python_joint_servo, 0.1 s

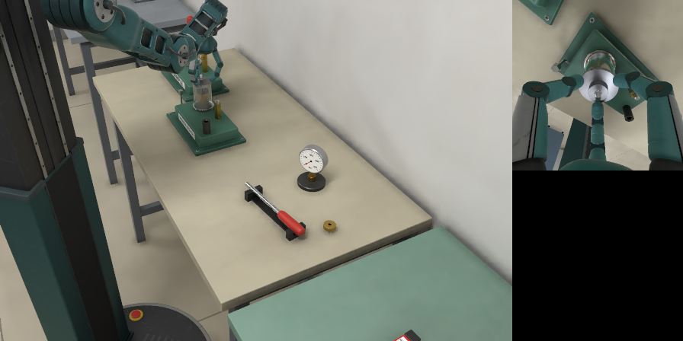R joints -83 46 54 36 -80 122, 84 570 157, -4 -1 -100, 78 -63 -2, 46, tips 0 -30 153, 28 16 152, -26 15 152. Torso joints 811. Base. Camera 607 -807 896, -19 77 -60, 97 24 0
arm.servo_j([-1.441, 0.802, 0.950, 0.629, -1.390, 2.130])
arm.gripper.move(0.046)
arm.move_thumb(0.000, -0.030, 0.153)
arm.move_index(0.028, 0.016, 0.152)
arm.move_middle(-0.026, 0.015, 0.152)
torso.move(0.811)
base.move(0.000, 0.000, 0.000)

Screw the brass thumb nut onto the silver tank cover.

arm.servo_j([-1.440, 0.803, 0.993, 0.626, -1.426, 2.154])
arm.gripper.move(0.044)
arm.move_thumb(0.000, -0.031, 0.153)
arm.move_index(0.026, 0.016, 0.152)
arm.move_middle(-0.026, 0.016, 0.152)
